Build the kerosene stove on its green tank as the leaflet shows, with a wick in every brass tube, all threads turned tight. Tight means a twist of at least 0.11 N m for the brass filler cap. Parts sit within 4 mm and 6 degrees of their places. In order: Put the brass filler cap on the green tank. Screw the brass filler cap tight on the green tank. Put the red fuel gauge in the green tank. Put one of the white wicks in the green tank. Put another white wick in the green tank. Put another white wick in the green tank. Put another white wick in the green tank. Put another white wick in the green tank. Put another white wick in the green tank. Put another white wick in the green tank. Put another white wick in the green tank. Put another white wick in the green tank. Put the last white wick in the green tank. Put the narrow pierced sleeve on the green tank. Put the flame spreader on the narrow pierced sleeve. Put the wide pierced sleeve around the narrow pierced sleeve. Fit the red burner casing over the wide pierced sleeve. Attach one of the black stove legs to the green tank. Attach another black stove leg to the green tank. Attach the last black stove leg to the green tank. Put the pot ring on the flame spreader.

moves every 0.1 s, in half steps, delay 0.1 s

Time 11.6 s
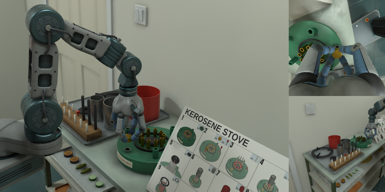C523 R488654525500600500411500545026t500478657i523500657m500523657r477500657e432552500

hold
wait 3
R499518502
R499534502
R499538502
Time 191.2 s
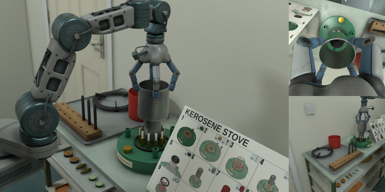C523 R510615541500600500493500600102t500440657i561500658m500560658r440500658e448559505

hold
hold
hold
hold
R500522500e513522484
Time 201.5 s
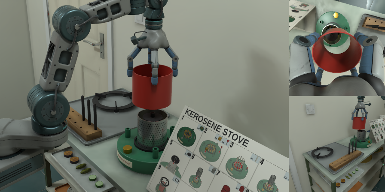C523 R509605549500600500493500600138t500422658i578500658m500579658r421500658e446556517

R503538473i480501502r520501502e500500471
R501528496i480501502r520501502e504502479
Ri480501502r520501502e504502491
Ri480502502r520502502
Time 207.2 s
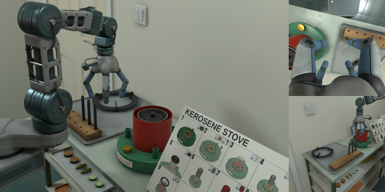C523 R464634568501600500494500600082t500452657i553500658m500553658r446500658e426552510

R455502528t500512500i488500500m500488500r512500500
R477502513t500512500i487500500m500488500r513500500
Rt500512500i487500500m500488500r513500500
Rt500512500i487500500m500488500r513500500
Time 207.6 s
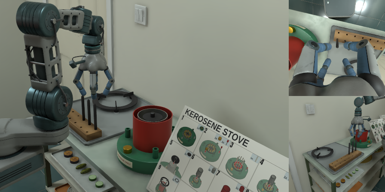C523 R453635575500600500494500600050t500469658i537500658m500537658r462500658e424552511

Rt500505500i487500500m500488500r513500500
Rt500505500i488500500m500488500r512500500
Rt500504499i496500498m500496498r504500498
Rt500503500i497500500m500497500r503500500
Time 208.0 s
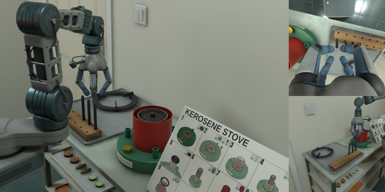C523 R453635575500600500493500600029t500477658i524500658m500525658r475500658e424552511

Rt500503499i495500498m500495498r505500498
Rt500500501i499500501m500499501r501500501
Rt500503499i497500499m500497499r504500499
Rt500499501i500500501m500500501r500500501
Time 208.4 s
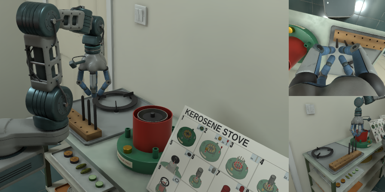C523 R453635575500600500493500600020t500481657i520500657m500520657r480500657e425552511

Rt500499500
hold
R500514500e509500501
R500530500
R500544500
R500550500
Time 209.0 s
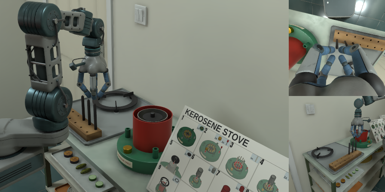C523 R453638575500600500493500600022t500480657i520500658m500521658r480500658e426552512

R498546499
R498536499
R500522500
hold
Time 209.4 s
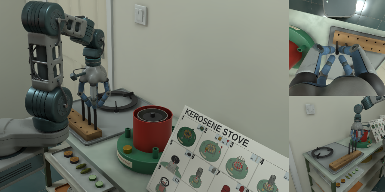C523 R453647575500600500493500600022t500480657i520500658m500521658r480500658e427552515

hold
hold
Rt500503500i496500500m500496500r504500500
Rt500505500i494500500m500495500r506500500
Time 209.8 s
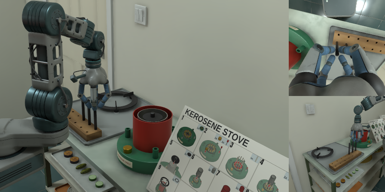C523 R453648575500600500493500600021t500480657i519500658m500520658r480500658e427552515

Rt500505500m500495500
Rt500505500i494500500m500495500r506500500
Rt500505500i494500500m500495500r506500500
Rt500505500i499500500m500495500r501500500
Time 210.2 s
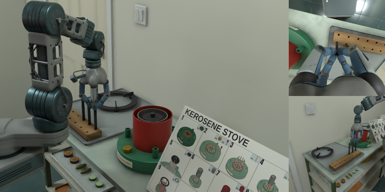C523 R453648575500600500493500600011t500486658i514500658m500515658r486500658e427552515

Rt500502499i495500497m500496498r505500497
Rt500507495i487500492m500488493r513500492
Rt500512492i479500487m500481488r521500487
Rt500513492i478500487m500479487r522500487
hold
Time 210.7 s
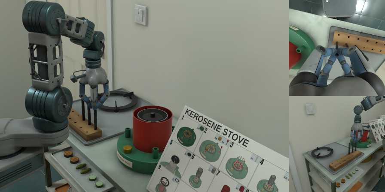C523 R453648575500600500493500600006t500488657i512500657m500513657r487500657e427552515

hold
R500476500
R502450501
R511428502500502500500
R523422505500506500500
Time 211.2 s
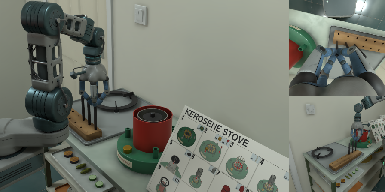C523 R454641575500600500494500600006t500488657i512500657m500513657r487500657e426552512

R541440510500518500500
R556464513498530499500
R568484516498536499500
R574492518500536500500
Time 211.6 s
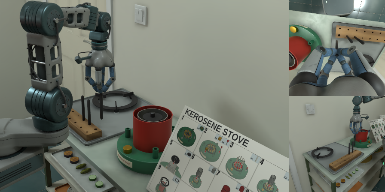C523 R461630576500600500506500600006t500488657i512500657m500513657r487500657e427552515

R578494515500536500500
R577494514500538500500
R574494511501538498500
R573494505501536498500
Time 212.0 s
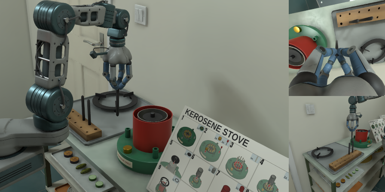C523 R478629580499600500533501594006t500488657i512500657m500513657r487500657e434553524

R573492498501536498500
R572492492499536497500
R569494486498536499500
R566494479500536500500
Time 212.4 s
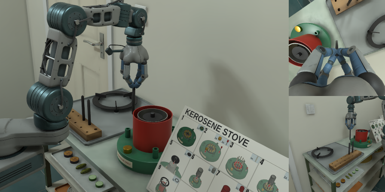C523 R494627580500600500557500582006t500488657i512500657m500513657r487500657e442556530

R566494469501536498500
R565492463501536498500
R562492457501536498500
R561494454498536499500e534516489
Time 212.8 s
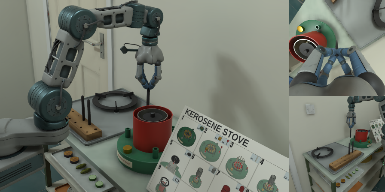C523 R509626573499600500579500561006t500488657i512500657m500513657r487500657e451559531

R560494449498536499500e537518488
R560494449500536500500e535518490
R555494452501534498500e533518493
R549494458501530498500e530518494
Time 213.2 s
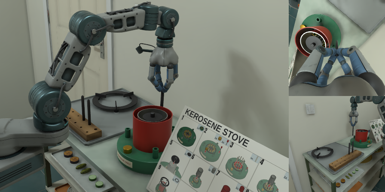C523 R521625563499600500591501541006t500488657i512500657m500513657r487500657e458562530

R536494466500524500500e527516496
R527496477500518500500
R514498490
R505500496
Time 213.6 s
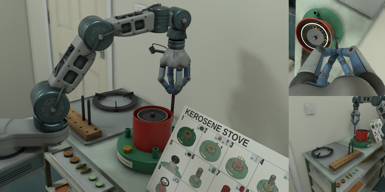C523 R530624555500600500597500522006t500488657i512500657m500513657r487500657e464566528

hold
hold
hold
hold
hold
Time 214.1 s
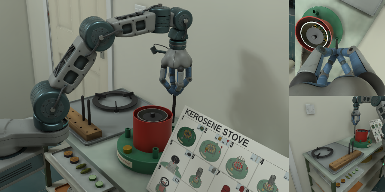C523 R530624555500600500597500522006t500488657i512500657m500513657r487500657e464566528

R497516501499500497500
R496532502501500496500
R497540501
R500540500
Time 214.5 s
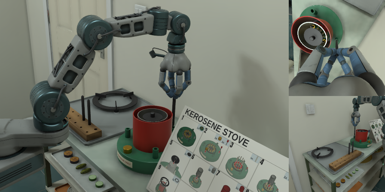C523 R530629555502600500597498522006t500488657i512500657m500513657r487500657e462565528

R500542500
R499538502
R498524499
hold
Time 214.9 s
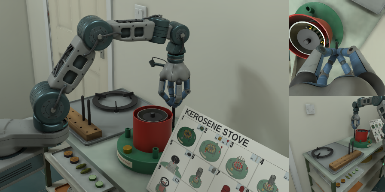C523 R530637555502600500597498522006t500488657i512500657m500513657r487500657e462565528

R500500500
hold
Rt500508496i484500491m500484491r516500491
Rt500503498i494500497m500494497r506500497
Rt500499500i501500500m500501500r499500500
Rt500497500i503500500m500503500r497500500
Rt500495500i505500500m500505500r495500500
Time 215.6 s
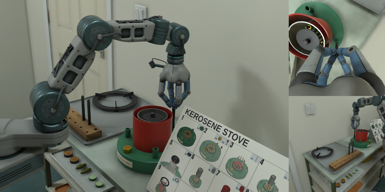C523 R530637555502600500597498522010t500486657i514500658m500515658r485500658e462565527

Rt500494500i507500499m500506499r494500499
Ri505500500m500505500r495500500
Rm500502500r497500500
Rr499500500
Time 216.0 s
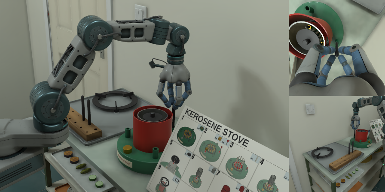C523 R530637555502600500597498522021t500480657i520500657m500520657r480500657e462565527

hold
hold
hold
R500476500
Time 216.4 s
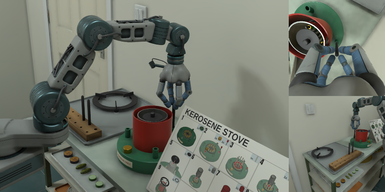C523 R530637555502600500597498522021t500480657i520500657m500520657r480500657e462565527

R494456501
R466454511
R438468522
R415484531e440466489
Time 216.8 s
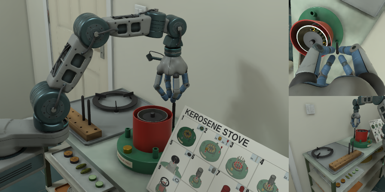C523 R523629558502600500597498522021t500480657i520500657m500520657r480500657e456561527

R407500532e438470486
R403508532e438474485
R402508536
R402508536501500503500
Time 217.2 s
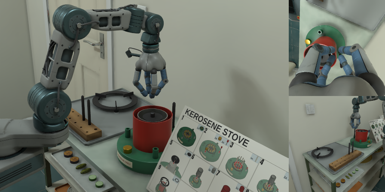C523 R505629564502600500597498522021t500480657i520500657m500520657r480500657e446556525

R403508535
R403508532
R403508535
R403508535
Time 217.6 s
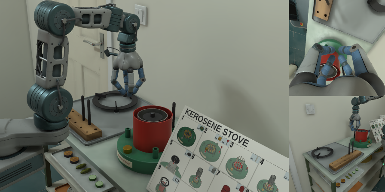C523 R484631571502600500598498522021t500480657i520500657m500520657r480500657e433553522

R403508535
R402508533
R404506533499500504500
R410506532
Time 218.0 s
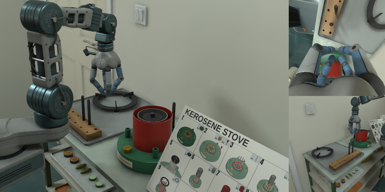C523 R463633579502600500598498522021t500480657i520500657m500520657r480500657e425552519

R419506528
R435506522
R456504516e500498500
R478502507
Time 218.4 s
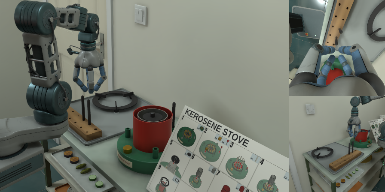C523 R446634584500600500598500522021t500480657i520500657m500520657r480500657e421552519

R494500501
hold
hold
hold
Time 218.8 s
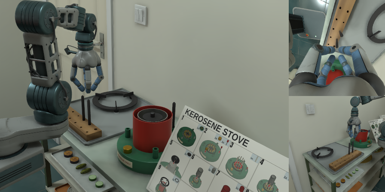C523 R446634585500600500598500522021t500480657i520500657m500520657r480500657e421552519

hold
hold
R500518500
R500536500
R500548500
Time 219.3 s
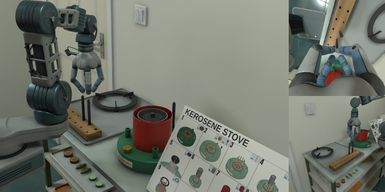C523 R446637584500600500598500522021t500480657i520500657m500520657r480500657e421552519

R500550500
R500544500
R500534500
R500518500
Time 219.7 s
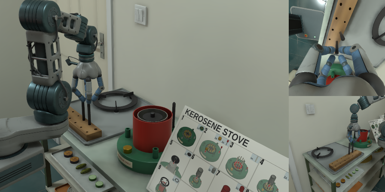C523 R446647585500600500598500522021t500480657i520500657m500520657r480500657e423552523

hold
hold
Rt500504500i495500500m500495500r504500500
hold
Ri495500500r504500500
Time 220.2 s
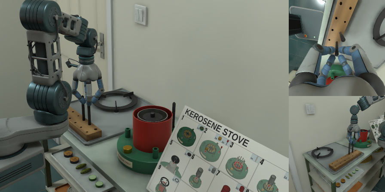C523 R446648585500600500598500522018t500482657i518500658m500518657r481500657e423552524

Rt500504500i495500500m500495500r505500500
Rt500504500i495500500m500495500r505500500
Rt500504500i495500500m500495500r505500500
Rt500502499i495500498m500496498r504500498
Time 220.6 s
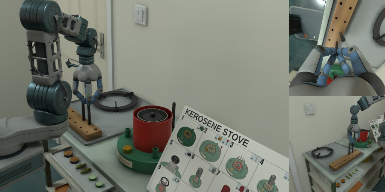C523 R446648585500600500598500522009t500485658i514500658m500513658r485500658e423552524

Rt500507496i488500493m500488493r512500493
Rt500511493i480500487m500481488r519500488
Rt500512492i479500486m500480487r520500487
Rt500512493i480500487
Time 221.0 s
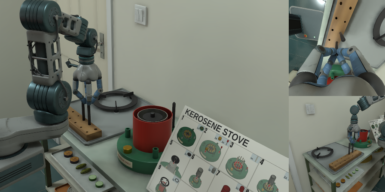C523 R446648585500600500598500522006t500487656i512500657m500512657r487500657e423552524

Ri481500488m500481488r519500488
Rt500511494
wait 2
R500476500
R501450498
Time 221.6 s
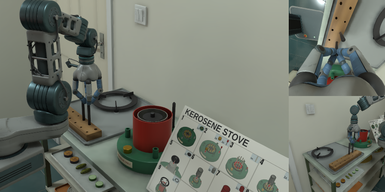C523 R446646585500600500598500522006t500487656i512500657m500512657r487500657e423552523

R506428487
R515420469500498500500
R532438444498494499500
R545466420497492501500
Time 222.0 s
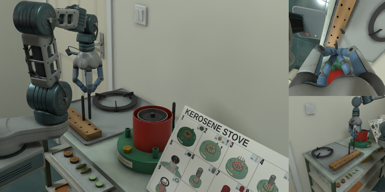C523 R448633580500600501597500523006t500487656i512500657m500512657r487500657e420552516

R553486408499492502500
R555494405500490500500
R553496405498490499500
R551494407498492499500e490502457
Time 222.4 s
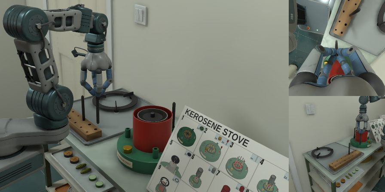C523 R461629558500600500595500531006t500487656i512500657m500512657r487500657e416554502

R551494407500492500500
R554494406500490500500
R556496407498490499500
R558494411498492499500
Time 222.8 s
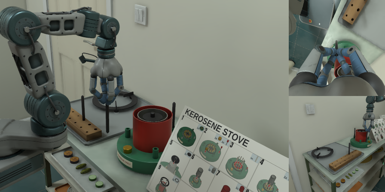C523 R471628541500600501593500537006t500487656i512500657m500512657r487500657e415553497

R566492417498492499500
R575492425498490499500
R587490437498490499500
R593488449498490499500
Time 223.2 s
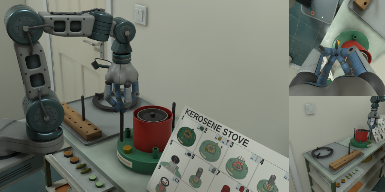C523 R485627523500600501590500543006t500487656i512500657m500512657r487500657e418552496

R598488464498490499500
R596488477498490499500
R584490488499492497500
R566492498499494497500
